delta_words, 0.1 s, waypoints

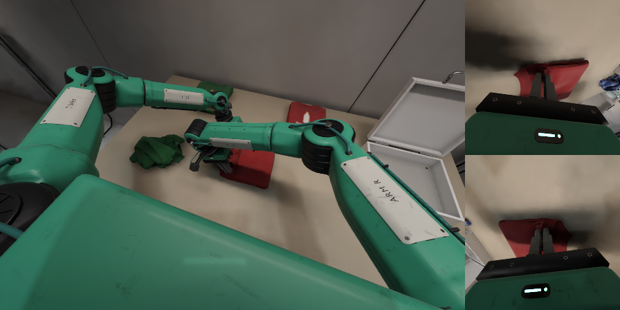R -18 627 362, 44 89 -15, -83 47 30, 5. L 22 627 492, 39 87 -31, 84 -47 -25, 7. Base. Head 20 55. Camera 1467, 0 82 57, 100 0 0

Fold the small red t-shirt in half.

R right 0 tipleft 1 open 10 L left 1 tipaway 1 tipleft 1 open 3 B500500500 E496498
